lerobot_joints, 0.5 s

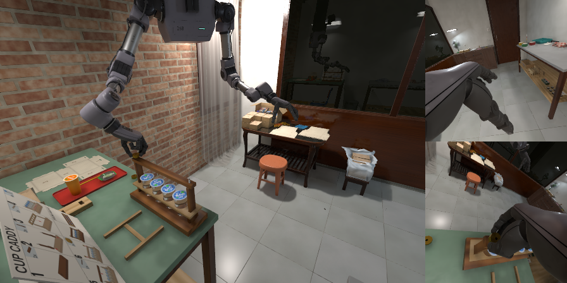R joints 10 30 68 65 -88 -101, 386 -413 1012, -2 -2 -100, 5 100 -2, 21, tips 15 29 124, 22 64 125, 5 67 125, -11 40 62, -27 38 56. L joints -14 10 88 -22 -22 69, 458 354 1050, 44 -22 -87, -75 -62 -23, 96, tips 15 12 123, 26 -105 124, 5 -106 125, -16 -106 122, -40 -102 103. Torso joints 783. Base. Camera 1192 -435 1380, -82 40 -40, 45 89 -3
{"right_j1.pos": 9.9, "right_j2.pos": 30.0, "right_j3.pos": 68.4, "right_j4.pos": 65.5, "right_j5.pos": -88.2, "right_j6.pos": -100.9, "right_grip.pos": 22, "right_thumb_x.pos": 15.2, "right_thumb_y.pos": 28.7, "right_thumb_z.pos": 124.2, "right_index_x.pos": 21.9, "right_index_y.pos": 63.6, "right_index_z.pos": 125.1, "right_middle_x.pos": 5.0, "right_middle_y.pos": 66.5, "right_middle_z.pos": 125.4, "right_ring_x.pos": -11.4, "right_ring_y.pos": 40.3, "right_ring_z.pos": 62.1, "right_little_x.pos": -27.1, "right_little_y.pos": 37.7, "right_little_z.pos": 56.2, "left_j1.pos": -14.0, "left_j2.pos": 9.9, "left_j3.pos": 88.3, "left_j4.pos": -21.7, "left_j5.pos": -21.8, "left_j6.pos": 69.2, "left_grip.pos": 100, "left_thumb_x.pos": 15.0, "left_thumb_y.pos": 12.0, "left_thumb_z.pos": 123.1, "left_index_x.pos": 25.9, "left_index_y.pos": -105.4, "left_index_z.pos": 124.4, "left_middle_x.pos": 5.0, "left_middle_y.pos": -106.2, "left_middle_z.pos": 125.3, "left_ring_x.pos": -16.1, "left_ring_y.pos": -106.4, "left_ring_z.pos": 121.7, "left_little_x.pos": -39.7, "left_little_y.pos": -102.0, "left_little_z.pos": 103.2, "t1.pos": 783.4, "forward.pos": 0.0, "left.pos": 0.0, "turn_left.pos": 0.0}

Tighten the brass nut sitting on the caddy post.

{"right_j1.pos": -11.3, "right_j2.pos": 31.4, "right_j3.pos": 91.1, "right_j4.pos": 53.1, "right_j5.pos": -49.8, "right_j6.pos": -39.4, "right_grip.pos": 6, "right_thumb_x.pos": 16.8, "right_thumb_y.pos": 48.1, "right_thumb_z.pos": 118.3, "right_index_x.pos": 20.9, "right_index_y.pos": 55.5, "right_index_z.pos": 122.0, "right_middle_x.pos": 5.0, "right_middle_y.pos": 56.0, "right_middle_z.pos": 121.9, "right_ring_x.pos": -11.5, "right_ring_y.pos": 41.3, "right_ring_z.pos": 57.1, "right_little_x.pos": -27.2, "right_little_y.pos": 38.9, "right_little_z.pos": 52.2, "left_j1.pos": -14.0, "left_j2.pos": 9.9, "left_j3.pos": 88.3, "left_j4.pos": -21.7, "left_j5.pos": -21.9, "left_j6.pos": 69.3, "left_grip.pos": 100, "left_thumb_x.pos": 15.0, "left_thumb_y.pos": 11.9, "left_thumb_z.pos": 123.1, "left_index_x.pos": 25.9, "left_index_y.pos": -105.4, "left_index_z.pos": 124.4, "left_middle_x.pos": 5.0, "left_middle_y.pos": -106.2, "left_middle_z.pos": 125.3, "left_ring_x.pos": -16.1, "left_ring_y.pos": -106.3, "left_ring_z.pos": 121.7, "left_little_x.pos": -39.7, "left_little_y.pos": -102.0, "left_little_z.pos": 103.2, "t1.pos": 783.3, "forward.pos": 0.0, "left.pos": 0.0, "turn_left.pos": 0.0}
